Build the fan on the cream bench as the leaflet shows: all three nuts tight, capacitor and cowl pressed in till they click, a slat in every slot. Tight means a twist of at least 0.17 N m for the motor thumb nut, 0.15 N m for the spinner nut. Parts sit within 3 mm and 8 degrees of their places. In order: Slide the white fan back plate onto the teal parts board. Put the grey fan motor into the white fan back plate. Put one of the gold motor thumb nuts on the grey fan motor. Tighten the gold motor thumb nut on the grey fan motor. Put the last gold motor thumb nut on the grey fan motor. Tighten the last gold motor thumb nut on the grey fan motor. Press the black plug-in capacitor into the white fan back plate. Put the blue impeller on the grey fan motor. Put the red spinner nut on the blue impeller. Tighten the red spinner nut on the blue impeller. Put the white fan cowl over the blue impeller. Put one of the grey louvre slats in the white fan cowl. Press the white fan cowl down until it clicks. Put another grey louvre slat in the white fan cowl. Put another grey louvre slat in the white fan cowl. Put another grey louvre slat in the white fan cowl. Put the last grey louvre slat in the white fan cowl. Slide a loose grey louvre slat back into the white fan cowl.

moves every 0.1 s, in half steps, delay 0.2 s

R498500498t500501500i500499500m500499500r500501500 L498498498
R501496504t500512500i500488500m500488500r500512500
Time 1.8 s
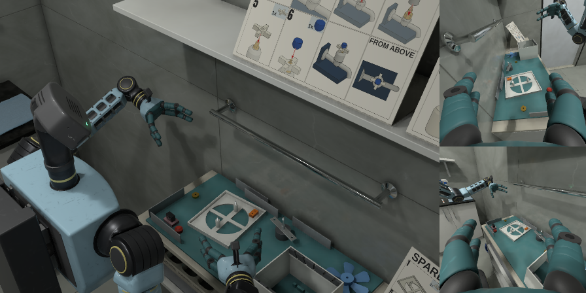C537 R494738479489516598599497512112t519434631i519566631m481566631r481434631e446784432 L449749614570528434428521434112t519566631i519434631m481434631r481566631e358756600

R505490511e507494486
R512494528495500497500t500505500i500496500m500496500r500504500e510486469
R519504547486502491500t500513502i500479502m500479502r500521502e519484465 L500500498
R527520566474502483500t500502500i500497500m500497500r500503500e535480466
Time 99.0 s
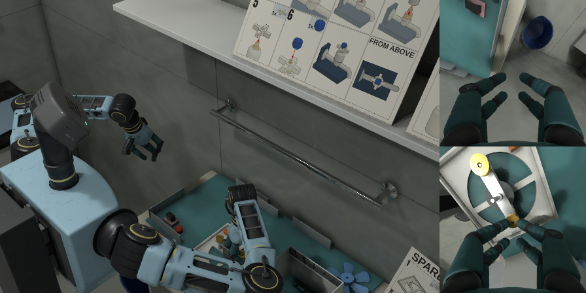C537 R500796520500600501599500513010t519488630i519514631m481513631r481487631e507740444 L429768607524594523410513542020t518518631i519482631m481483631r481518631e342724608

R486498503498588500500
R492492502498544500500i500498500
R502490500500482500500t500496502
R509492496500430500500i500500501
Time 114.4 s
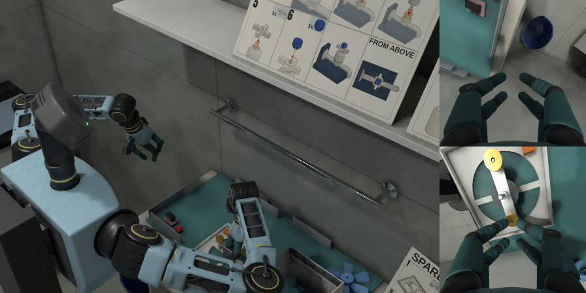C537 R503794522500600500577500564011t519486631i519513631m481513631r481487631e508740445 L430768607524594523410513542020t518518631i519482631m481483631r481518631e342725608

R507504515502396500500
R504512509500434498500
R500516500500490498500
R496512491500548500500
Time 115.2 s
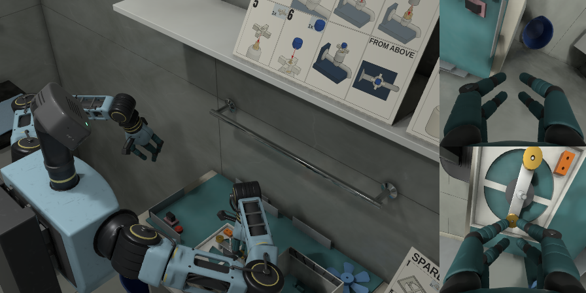C537 R504796522500600500560500580010t518487631i519513631m481513631r481487631e508740446 L430768607524594523410513542020t518518631i519482631m481483631r481518631e342725608

R479506490500628500500t500499501
R478506493500628498500
R479506497498628498500t500498501
R480506500498628500500
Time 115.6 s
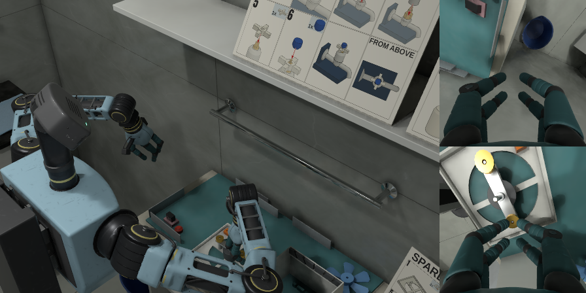C537 R501796520500600501598500522010t518488631i519514631m481513631r481487631e507742444 L429768607524594523410513542020t518518631i519482631m481483631r481518631e342725608

R482500502500606500500t501497501i500499499
R488492501500568500500
R496488499500512500500
R505488497500454500500
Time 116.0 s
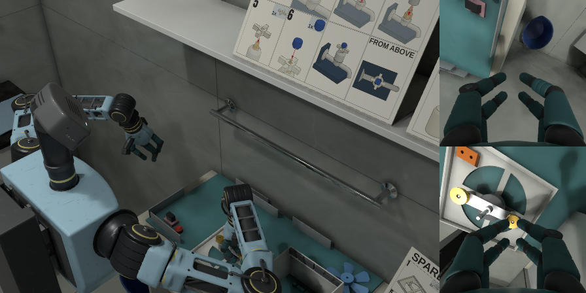C537 R498796521500600500593500463011t519486631i519514631m481513631r481487631e506744444 L430768607524594523410512542020t518518631i519482631m481483631r481518631e342725608

R513492495500410500500t500501500
R518496496500388500500i500500501
R518498500500378500500
R519498504500376500500
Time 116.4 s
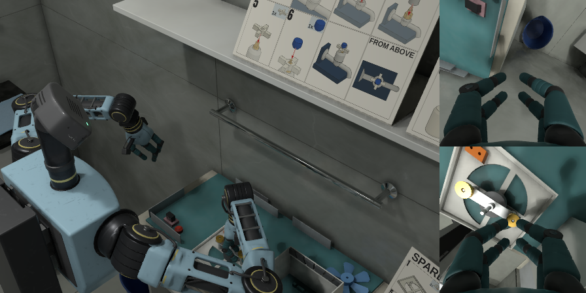C537 R500794520500600500600500499011t519486631i519513631m481513631r481487631e507742444 L429768607524594523410513542020t518518631i519482631m481483631r481518631e341725608

R518500506500374500500
R514500509500374500500
R513500512502374500500
R510498516502376500500
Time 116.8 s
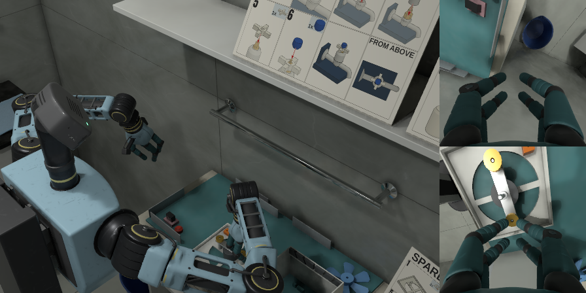C537 R503794521500600500577500564011t519486631i519513631m481513631r481487631e507740445 L430768607524594523410513542020t518518631i519482631m481483631r481518631e342725608

R507504515502396500500
R504512507500434498500
R500516500500490498500
R496512491500548500500e499500494
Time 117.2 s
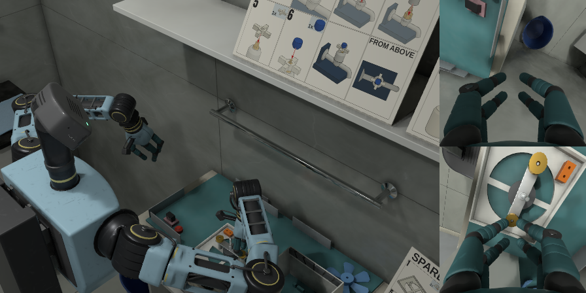C537 R504795524500600500527500596011t519486631i519513631m481513631r481487631e508740447 L430768607524594523410513542020t518518631i519482631m481483631r481518631e342725608

R491506486500592500500
R488506482500614500500
R484506485500624500500t500499500
R483506487500628500500
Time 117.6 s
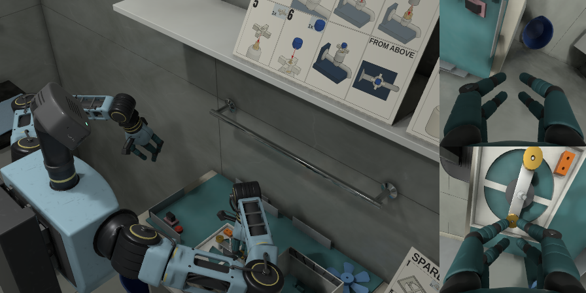C537 R504796522500600500560500580010t519487631i519514631m481513631r481487631e508740446 L430768607524594523410513542020t518518631i519482631m481483631r481518631e342724608

R479506490500628500500i500500499
R478506493500628500500t500499501
R477504497498628498500
R480504500498628498500
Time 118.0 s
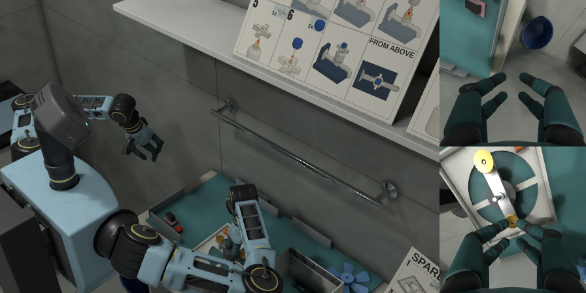C537 R501796520500600501598500522010t518487630i519514631m481513631r481487631e507741444 L430768607524594523410513542020t518518631i519482631m481483631r481518631e342725608

R482504502498606500500t501498501
R488504501500568500500
R494504499500534500500i500499500
Rt501497502
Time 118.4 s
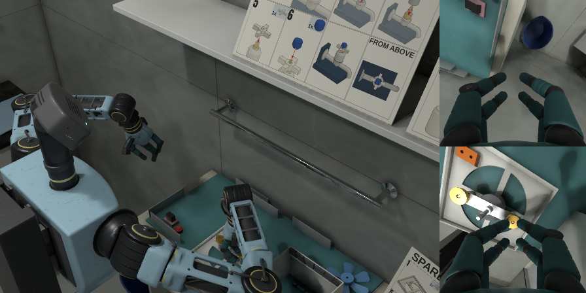C537 R498796521500600500593500463010t518488630i519514631m481513631r481487631e506743445 L429768607524594523410513542020t518518631i519482631m481483631r481518631e342725608

hold
Ri500499501
Rt500496502
hold
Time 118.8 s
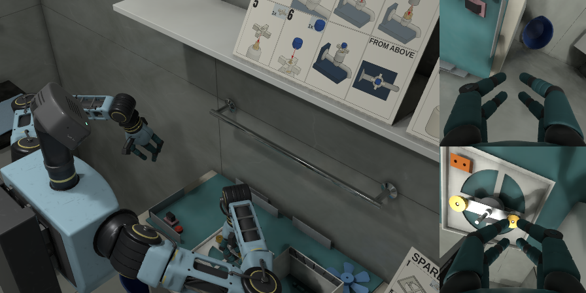C537 R498796521500600501591500458010t519488631i519514631m481513631r481487631e506743444 L429768607524594523410513542020t518518631i519482631m481483631r481518631e342724608

R500496500
R500490500498490500500t500495501
R505488497500456500500
R511490495500418500500t500500499
R515494495500392500500t500503499
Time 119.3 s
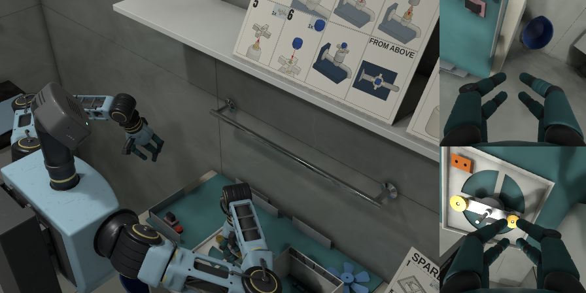C537 R498795521500600500593500464013t519483632i519513632m481513631r481487631e506743445 L430768607524594523410512542020t518518631i519482631m481483631r481518631e342725608

R518498498500382500500i500501499
R519500502500378500500
R518500506500376500500
R516498509500374500500
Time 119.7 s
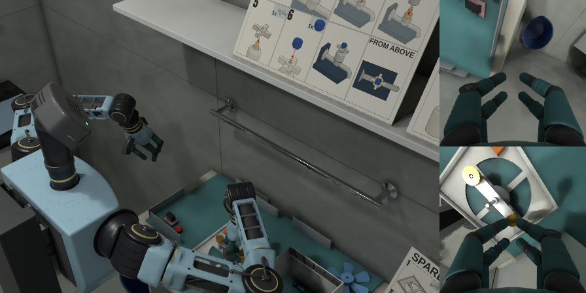C537 R501794521500600500596500526011t519486631i519513631m481513631r481487631e507741444 L430768607524594523410513542020t518518631i519482631m481483631r481518631e341724608

R513498512500374500500
R511498514502374500500
R509502514502384500500
R505510511500418500500
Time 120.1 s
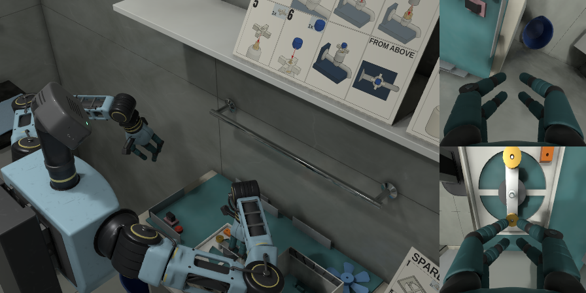C537 R504794523500600500556500583011t519486631i519514631m481513631r481487631e508740446 L430768607524594523410513542020t518518631i519482631m481483631r481518631e342724608

R501516504500466500500
R497514495500528500500
R493508487500576500500
R490506484500608498500
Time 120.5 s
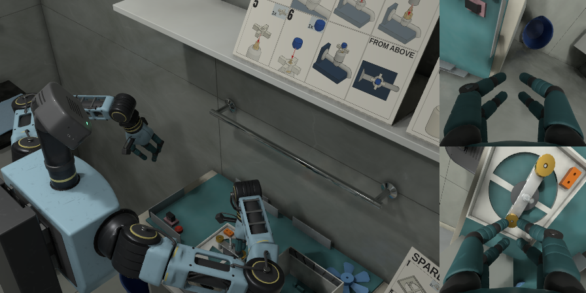C537 R504796524500600500530500595011t519486631i519514631m481513631r481487631e508740447 L430768607524594523410513542020t518518631i519482631m481483631r481518631e342724608

R486506483500622498500
R484506485500626498500
R481506488500628500500
R480506492500628500500
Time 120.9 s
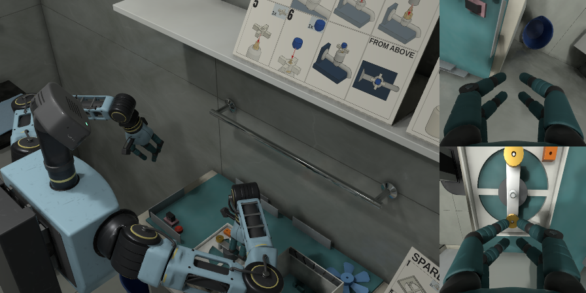C537 R503796521500600500580500560011t518487631i519514631m481513631r481487631e507741445 L429768607524594523410513542020t518518631i519482631m481483631r481518631e342724608

R479506497500628500500
R478506501500628498500t501498501
R480504502500620498500i500499501
R486506503500584500500
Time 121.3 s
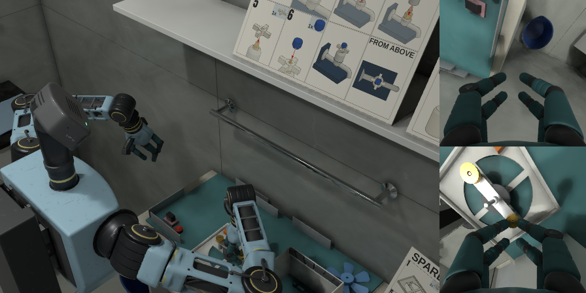C537 R500796520500600500600500493010t518488630i519514631m481513631r481487631e506743444 L429768607524594523410513542020t518518631i519482631m481483631r481518631e342725608

R492504502500546500500
Rt501497501
R497504497498508500500
R497504497t500498501
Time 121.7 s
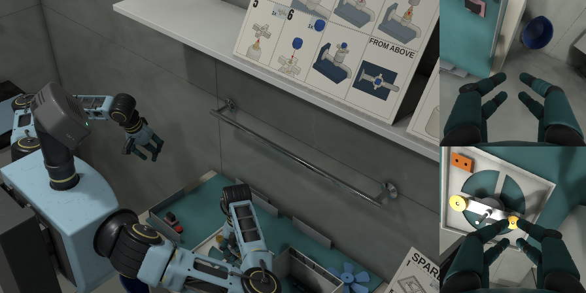C537 R498796521501600501591500459011t519486631i519513631m481513631r481487631e506744445 L430768607524594523410513542020t518518631i519482631m481483631r481518631e342725608

hold
Rt499499500i500501500m500501500r500499500
R497500497t499497500i500503500m500503500r500497500
R497494497500498500500
R503492495500472500500i500504500
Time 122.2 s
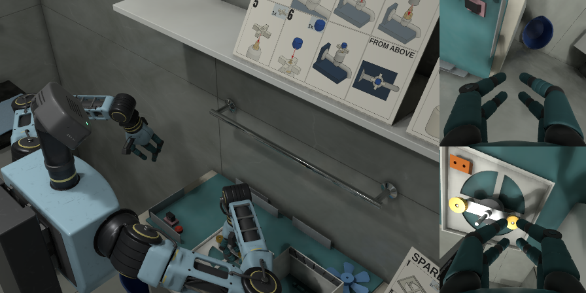C537 R498796521501600500591500458013t519485632i519514631m481514631r481486631e506744445 L430768607524594523410513542020t518518631i519482631m481483631r481518631e341724608

R511492495500428500500t500501499
R518496496500390500500i500501500
R520498498500368500500i500499500
R519500502500360500500
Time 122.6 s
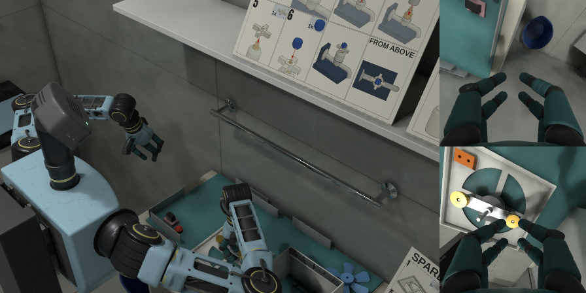C537 R499795521501600500598499479018t518483631i519517631m481516631r481484631e506743444 L430768607524594523410513542020t518518631i519482631m481483631r481518631e342724608

R520498506500358500500
R516500507500386500500
R509498504500430500500
R502498502500468500500
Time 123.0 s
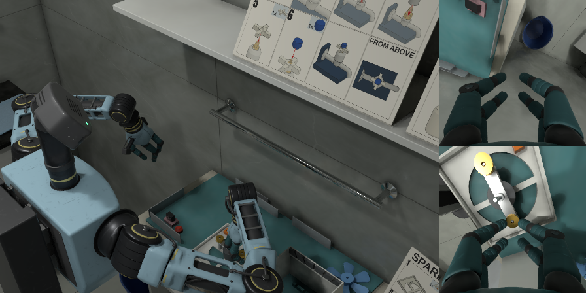C537 R502795521500600500585500553016t518484631i519516631m481516631r481484631e507741445 L430768607524594523410513542020t518518631i519482631m481483631r481518631e342724608

hold
hold
hold
R500506498t500504500i500495500m500495500r500505500
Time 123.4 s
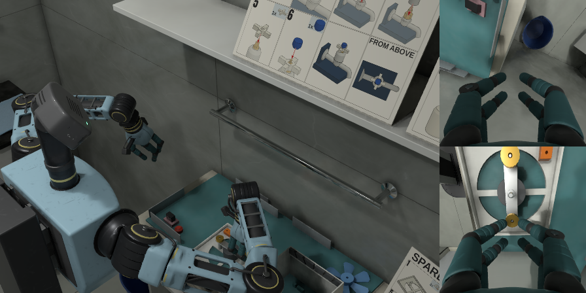C537 R503795522500600500571500570016t518484631i519516631m481516631r481484631e507740445 L430768607524594523410513542020t518518631i519482631m481483631r481518631e341724608

R500512498
R498516498t500504500
R498516498500502500500t500506498i500491496m500490496r500510496
R497516497500520500500t500515493i500477488m500478488r500522488
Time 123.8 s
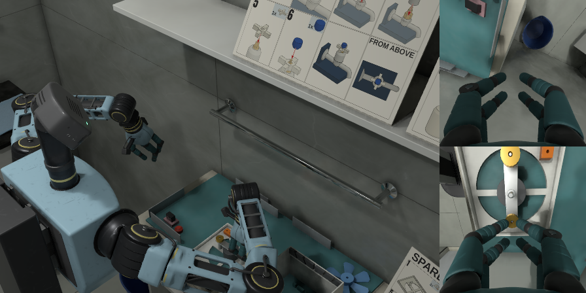C537 R503796522500600500571500570009t518487631i519513631m481512631r481488631e507741445 L429768607524594523410513542020t518518631i519482631m481483631r481518631e342724608

R495516495500538500500t500522489i500467480m500469480r500531480
R492514493498552500500i500469481m500475483r500525483
R490514494498560500500t501521489i500468480m500474483r500526483
R490514494498562498500m500475483r500525483
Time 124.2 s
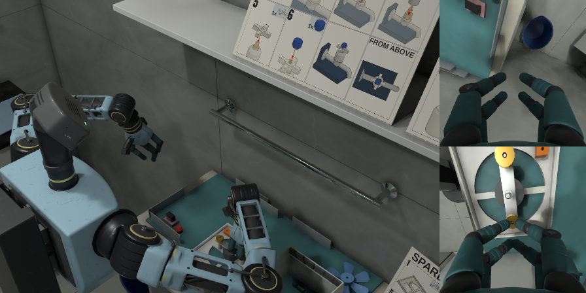C537 R503796521500600501581499558006t518489630i519511630m481505628r481495628e507741444 L429768607524594523410513542020t518518631i519482631m481483631r481518631e342724608

R490514494498560498500
R493514495498544498500
hold
hold
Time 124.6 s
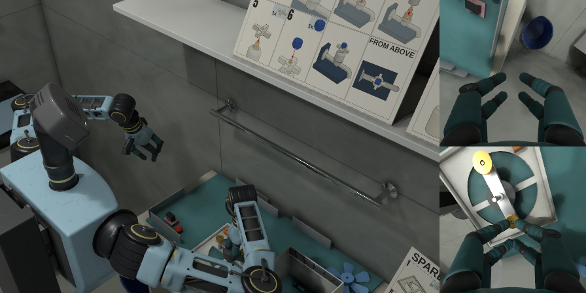C537 R501796521500600501595499530006t518489630i519511630m481505628r481495628e507742444 L429768607524594523410513542020t518518631i519482631m481483631r481518631e342725608

hold
hold
hold
R496514499496518501500
R493514497496532501500
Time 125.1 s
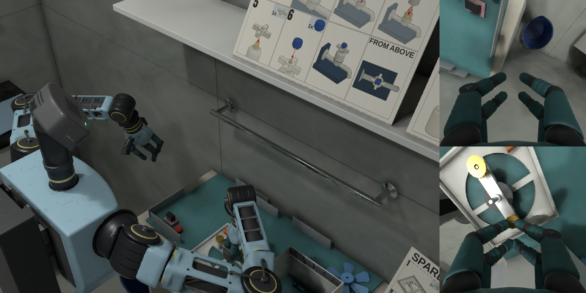C537 R501796521501600501597499526006t518489630i519511630m481505628r481495628e507742444 L429768607524594523410513542020t518518631i519482631m481483631r481518631e342725608

R491514498498544500500
R491514498498550500500
R489514498498552500500
R490514500498550500500
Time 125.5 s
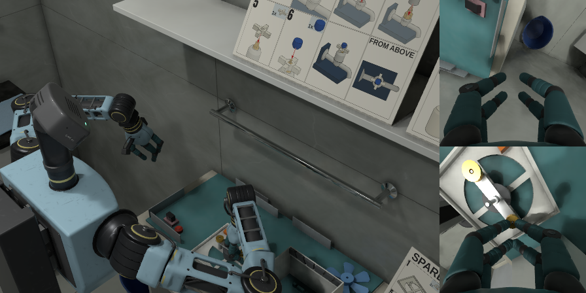C537 R500796520501600501599499510006t518489630i519511630m481505628r481495628e506743444 L429768607524594523410513542020t518518631i519482631m481483631r481518631e342725608

R492514500498536500500
hold
R498514498497510503500
hold
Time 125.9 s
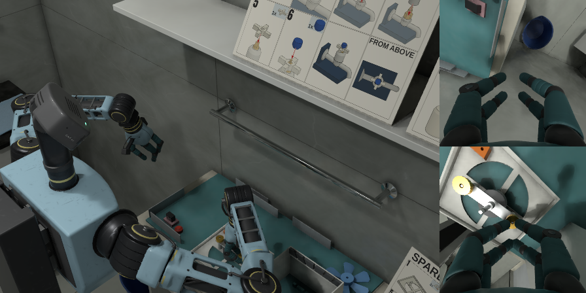C537 R499796520501600502599499486006t518489630i519511630m481505628r481495628e506743444 L429768607524594523410513542020t518518631i519482631m481483631r481518631e342725608

hold
hold
R498500498498500500500t501518491i500472483m500478486r500522486
R498490498t501509496i500484492m500491495r500509495
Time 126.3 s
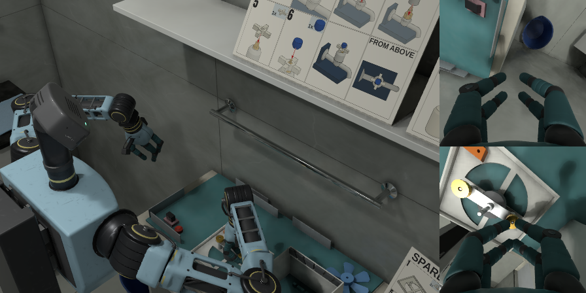C537 R499796520501600501599500484006t517489630i519511630m481505628r481495628e506743444 L429768607524594523410513542020t518518631i519482631m481483631r481518631e342725608

R498486498t501498500i500500499m500506501r500494501
Rt501494501i500507501m500512503r500488503
Rt501493502i500508502
Rt500495502i500507502r500492502
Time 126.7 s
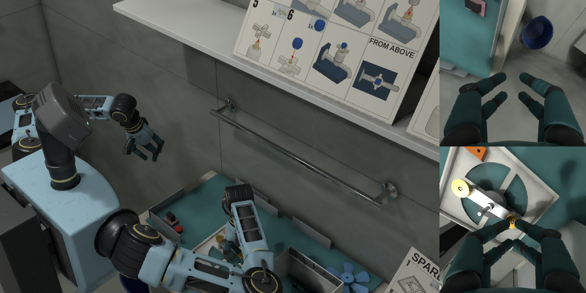C537 R499795521500600500599500485008t518487630i519511630m481510629r481490629e506743444 L430768607524594523410512542020t518518631i519482631m481483631r481518631e342725608

hold
Ri500501500
R502494498 L501500494500502500500t500510500i500490500m500489500r500511500
R502482498t500501499 L501500487500504500500
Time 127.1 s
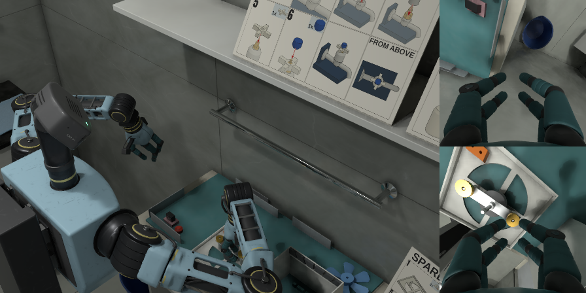C537 R499794520500600500599500484020t518482632i519518631m481517631r481483631e506743444 L430768607524594523410513542020t518518631i519482631m481483631r481518631e341724608

R509466496505502495500 L505510474502508500500
R523452495510506488500 L510524461502516500500
R540438485518512480500 L517544445503524503500r500501500
R556426473524518470500 L524558433505534505500
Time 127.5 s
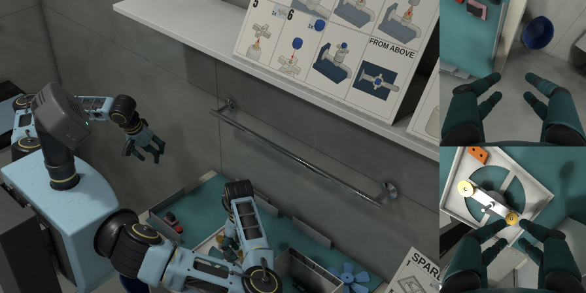C537 R501790520503600502599498483019t518483631i519518631m481517631r481483631e507741443 L431769604525594523412512546039t518528631i519473631m481473631r481528631e343725608

R567422459526522470500 L535568418506542511500e568526510
R570422448525524472500 L549570407506548517500
R570430448520522477500 L557568404504542520500
R567442459513520485500 L555564404503528516500
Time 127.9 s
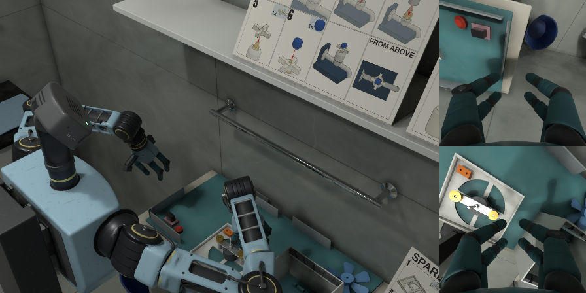C537 R511778515519597515595485471019t518483631i519518631m481517631r481483631e505733431 L436780592524595520424506564040t518528631i519472631m481472631r481528631e352729609

R558456473506514490500 L547558414
R544466484503510495500 L535552429500506502500
R526478490 L523544448
L513536464
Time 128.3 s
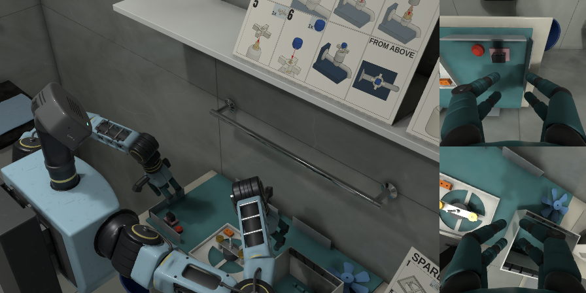C537 R522770510527594518590481462019t518483631i519518631m481517631r481483631e503728424 L445790577520596519432499573040t518528631i519472631m481472631r481528631e369736608

L506526480
hold
hold
hold
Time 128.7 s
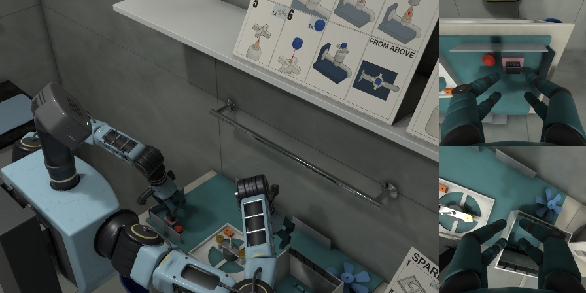C537 R523768509528594518590481461019t518483631i519518631m481517631r481483631e503727424 L447795573520596519432500573040t518528631i519472631m481472631r481528631e373739607

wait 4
R496498501 L497498503
hold
hold
hold
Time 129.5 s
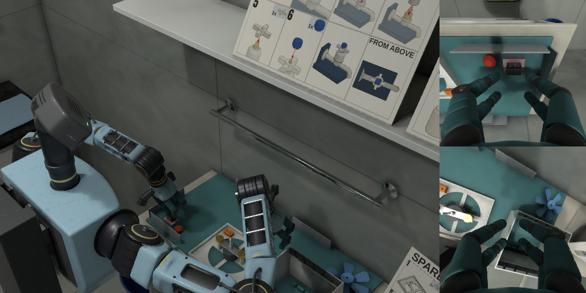C537 R523768509528594518590481461019t518483631i519518631m481517631r481483631e503727424 L447795573520596518432500574040t518528631i519472631m481472631r481528631e373739607

hold
L500508500
L500516502
L500526502
L500532502502500500500
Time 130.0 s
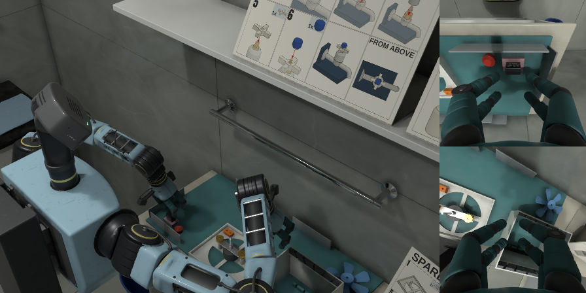C537 R523768509528594518590481461019t518483631i519518631m481517631r481483631e503728424 L447796573520596519432500573040t518528631i519472631m481472631r481528631e373739607

L500532502
L500526502
hold
hold
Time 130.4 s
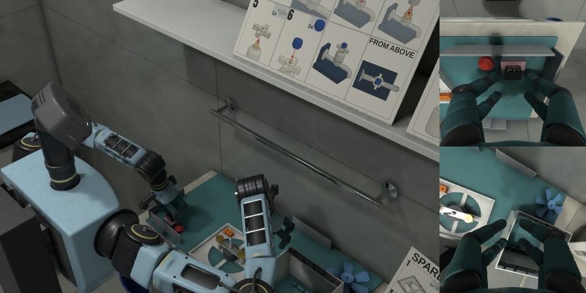C537 R523768509528594518590481461019t518483631i519518631m481517631r481483631e503728424 L447801574520596519432500573040t518528631i519472631m481472631r481528631e373741606

L498502500
hold
hold
hold
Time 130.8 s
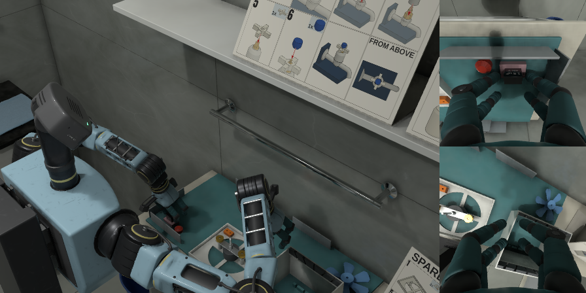C537 R523768509528594518590481461019t518483631i519518631m481517631r481483631e503728424 L447802574520596519432500573040t518528631i519472631m481472631r481528631e373742606

Lt500495500i500505500m500505500r500495500
hold
Lt500495500m500505500r500495500
Lt500494500i500504500m500505500r500495500
Lt500495500i500504500m500505500r500495500
Lt500494500i500504500m500505500r500495500
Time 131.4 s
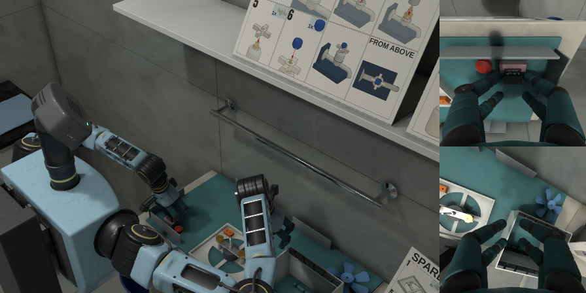C537 R523768509528594518590481461019t518483631i519518631m481517631r481483631e503728424 L447802574520596519432500573030t518522631i519477631m481477631r481523631e373742606

Lt500500499i500499500m500505500r500495500
Lt500500499m500505500r500495500
Lm500505500r500495500
Lm500505500r500495500
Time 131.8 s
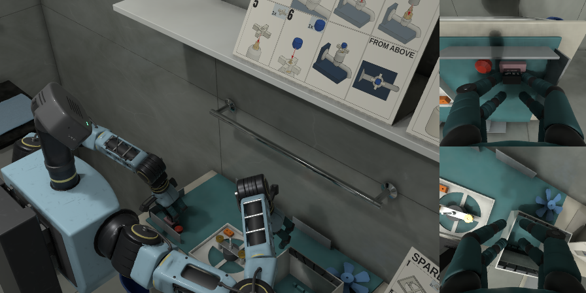C537 R523768509528594518590481461019t518483631i519518631m481517631r481483631e503728424 L447802574520596519432500573026t518520631i519477631m481483631r481517631e373742606

Lm500505500r500495500
Lm500505500r500495500
Lm500505500r500495500
Lm500505500r500495500
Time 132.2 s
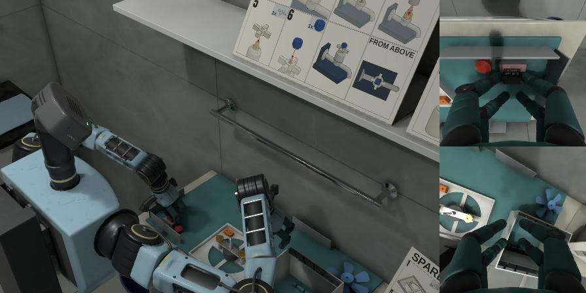C537 R523768509528594518590481461019t518483631i519518631m481517631r481483631e503728424 L447802574520596519432500573027t518520631i519477631m481489631r481512631e373742606

Lm500505500r500495500
Lt500497499i500505499m500504498r500496498
Lt500491497i500515495m500512493r500488493
Lt500486495i500523492m500520488r500480488
